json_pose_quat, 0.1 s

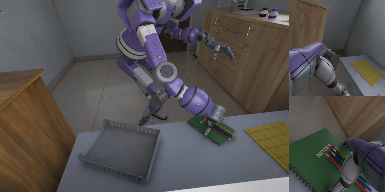R 525 -114 1, 1 -4 -100, 2 100 -4, 96, tips 17 -37 105, 19 133 105, 3 130 109, -13 130 106. L 418 261 273, 50 -58 -64, -79 -61 -6, 96, tips 15 12 123, 21 -106 124, 4 -106 125, -13 -107 122. Camera 617 -750 657, -55 59 -59, 76 65 -7
{"right": {"position": [0.525, -0.114, 0.001], "rotation": [0.003, 0.011, 1.000, -0.019], "gripper": 0.096, "thumb": [0.017, -0.037, 0.105], "index": [0.019, 0.133, 0.105], "middle": [0.003, 0.130, 0.109], "ring": [-0.013, 0.130, 0.106]}, "left": {"position": [0.418, 0.261, 0.273], "rotation": [0.162, 0.807, -0.413, 0.390], "gripper": 0.096, "thumb": [0.015, 0.012, 0.123], "index": [0.021, -0.106, 0.124], "middle": [0.004, -0.106, 0.125], "ring": [-0.013, -0.107, 0.122]}}

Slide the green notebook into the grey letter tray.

{"right": {"position": [0.522, -0.115, 0.003], "rotation": [0.002, 0.001, 1.000, -0.019], "thumb": [0.015, -0.036, 0.106], "index": [0.022, 0.129, 0.108], "middle": [0.004, 0.130, 0.108], "ring": [-0.013, 0.131, 0.105]}}
